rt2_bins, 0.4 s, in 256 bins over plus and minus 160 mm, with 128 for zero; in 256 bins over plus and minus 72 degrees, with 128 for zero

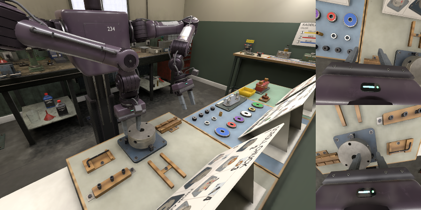R 416 -51 978, 0 0 -100, -11 -99 0, 46. L 451 256 1002, 47 3 -88, 7 -100 0, 60. Base. Camera 859 -283 1375, -67 55 -49, 63 77 1

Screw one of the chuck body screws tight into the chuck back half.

0 172 81 121 128 128 134 189 128 128 128 128 128 128 116 128 128 128
